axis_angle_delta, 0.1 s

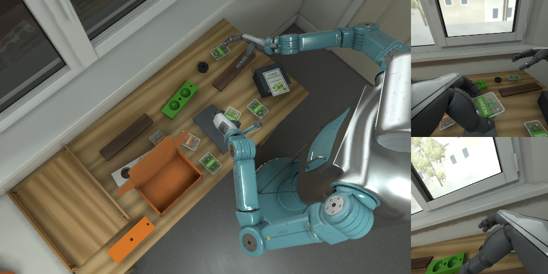R 564 -206 184, 45 76 -47, 86 -51 0, 88, tips 15 -5 125, 21 98 126, 4 99 125. L 455 27 171, -3 -60 -80, -100 7 -1, 50, tips 15 -10 124, 21 -75 125, 4 -76 125. Base. Camera 361 492 1319, 11 -29 -95, -88 -47 4

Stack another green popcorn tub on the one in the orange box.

right position: 2.5 -3.5 -3.7; rotation: -0.82 0.46 0.33 6.0; gripper: 8.8; thumb: 0.0 0.1 -0.1; middle: 0.0 0.0 0.0
left position: 0.0 5.2 1.1; rotation: 0.06 0.24 -0.97 2.1; gripper: 3.6; thumb: 0.1 -1.3 -0.1; index: 0.0 0.9 -0.2; middle: 0.0 0.4 -0.1
base: 0.0 0.0 0.0
